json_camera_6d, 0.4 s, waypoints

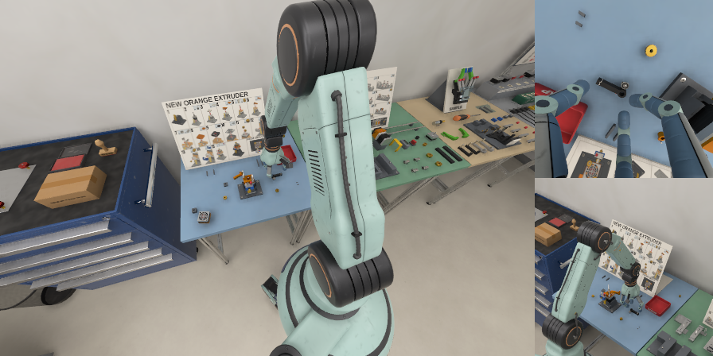R 19 -31 793, 0 57 82, -96 22 -15, 47, tips 0 -60 146, 15 8 146, -15 9 146. Base. Camera 678, 0 -58 -82
{"arm": {"position": [0.019, -0.031, 0.793], "rotation": [0.263, 0.794, -0.548, -0.965, 0.217, -0.149], "gripper": 0.047, "thumb": [0.000, -0.060, 0.146], "index": [0.015, 0.008, 0.146], "middle": [-0.015, 0.009, 0.146]}, "base": [0.000, 0.000, 0.000]}

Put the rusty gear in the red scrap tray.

{"arm": {"position": [0.014, -0.036, 0.781], "rotation": [0.234, 0.800, -0.553, -0.972, 0.193, -0.132], "gripper": 0.037, "thumb": [0.000, -0.047, 0.146], "index": [0.013, 0.007, 0.135], "middle": [-0.013, 0.007, 0.135]}, "base": [0.000, 0.000, 0.000]}
